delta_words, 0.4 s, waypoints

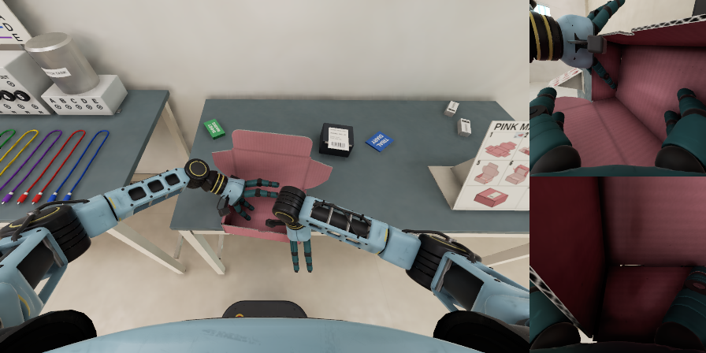R 124 649 221, 30 95 -3, 12 0 99, 112, tips 19 -95 112, 19 93 114, -19 94 113, -19 -92 115. L -6 585 308, 85 51 -15, -52 86 -4, 112, tips 18 82 122, 19 -83 120, -19 -82 121, -19 75 125. Base. Head 0 55. Camera 1464, 0 82 57, 100 0 0

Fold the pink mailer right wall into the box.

R left 1 down 19 away 1 tipaway 1 cw 1 tipleft 11i500506491m500502498r500498498 L right 2 down 9 near 3 tipnear 1 tipright 2t501508494i500500500m500499500r500520487 B500500500 E501500
